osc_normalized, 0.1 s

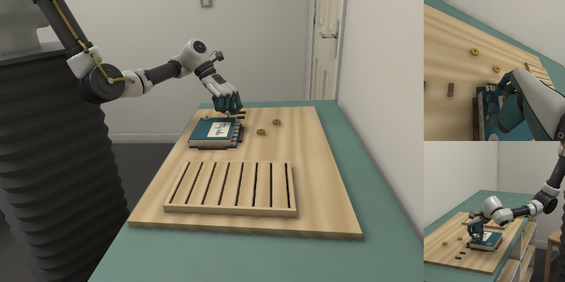R 380 -442 59, 0 0 -100, 0 -100 0, 9, tips 18 30 107, 18 63 108, 6 45 64, -10 43 56, -22 42 51. Base. Camera -333 -1018 404, 67 61 -43, 64 -76 -9

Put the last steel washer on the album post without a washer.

[-0.005, -0.001, -0.008, 0.000, 0.000, 0.000, 1.00, 0.000, 0.000, 0.000, 0.000, 0.000, 0.000, 0.000, 0.000, 0.000, 0.000, 0.000, 0.000, 0.000, 0.000, 0.000, 0.000, 0.000, 0.000]
